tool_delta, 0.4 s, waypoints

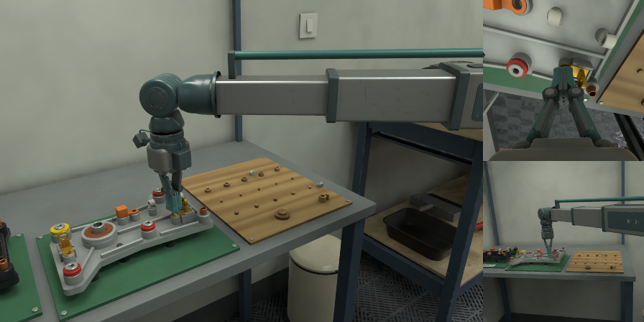R -145 384 696, 0 100 0, 63 0 78, 0. Base. Camera 464, -1 38 92, 100 1 0

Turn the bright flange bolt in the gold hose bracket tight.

R499500504499499630500 B500500500
